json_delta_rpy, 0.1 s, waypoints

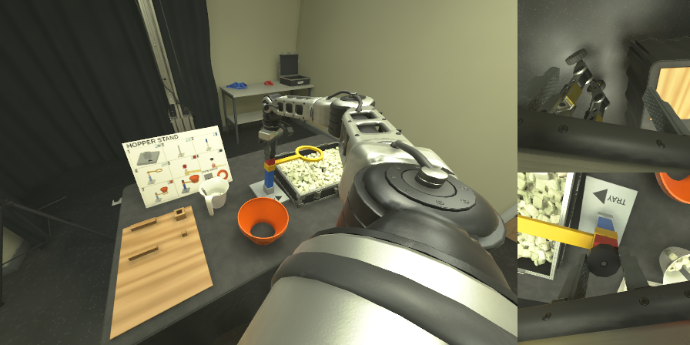R 431 -595 231, 0 0 -100, -5 100 0, 39. L 303 274 306, 0 0 -100, 75 -66 0, 110. Base. Camera 92 -69 617, 48 -63 -61, -80 -61 0

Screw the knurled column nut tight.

{"right": {"position": {"x": 0.8, "y": 0.7, "z": 1.1}, "rotation": {"roll": 0.0, "pitch": 0.0, "yaw": 0.5}, "grip": 0.47}, "left": {"position": {"x": 0.1, "y": 0.3, "z": -0.2}, "rotation": {"roll": -0.1, "pitch": 0.0, "yaw": -0.5}}}
